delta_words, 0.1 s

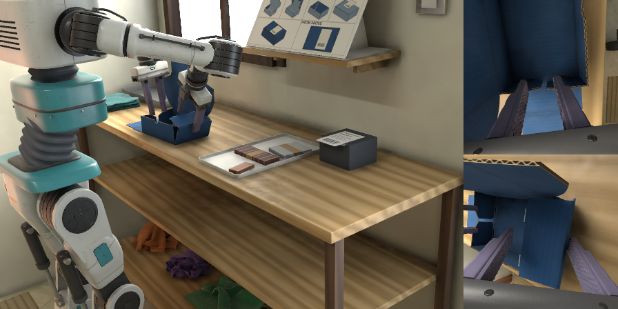R -171 473 1731, -24 80 55, 51 58 -64, 84. L -294 479 1891, 11 99 -4, -76 6 -64, 39. Base. Camera 1350, -2 33 94, 100 6 0

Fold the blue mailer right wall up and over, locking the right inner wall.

R right 1 down 1 away 1 tipaway 0 close 30 L left 7 down 21 near 3 tipnear 1 tipleft 1 open 2 B500500500
